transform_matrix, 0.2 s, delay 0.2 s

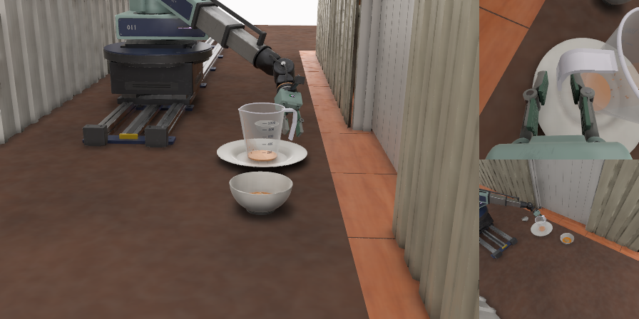R 659 521 86, 79 11 -61, 31 -92 25, 34. Base. Camera 2295 441 554, -94 -5 -33, -5 100 0
matrix: 0.532 0.315 0.786 0.659 0.385 -0.917 0.107 0.521 0.755 0.246 -0.608 0.086; gripper: 0.034
base: 0.000 0.000 0.000

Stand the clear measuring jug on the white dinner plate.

matrix: 0.535 0.307 0.787 0.619 0.380 -0.919 0.101 0.520 0.755 0.246 -0.608 0.124; gripper: 0.037
